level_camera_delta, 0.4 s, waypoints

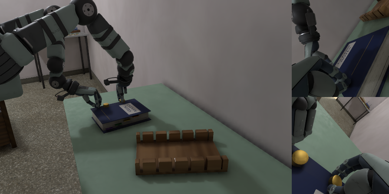R -130 427 1039, -1 100 0, -27 0 96, 16, tips 12 24 104, 20 51 105, 4 54 106, -8 36 47. L -233 432 980, 37 93 4, -93 37 -8, 0, tips 11 -39 102, 19 -40 105, 3 -41 105, -10 -42 102. Base. Camera 488, -1 37 93, 100 4 0

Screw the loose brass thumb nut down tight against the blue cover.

R500500500500500500501t500499500i500501500m500501500r500500500 L500506500500500500500t502494498i498506497m501502499r500499500 B500500500
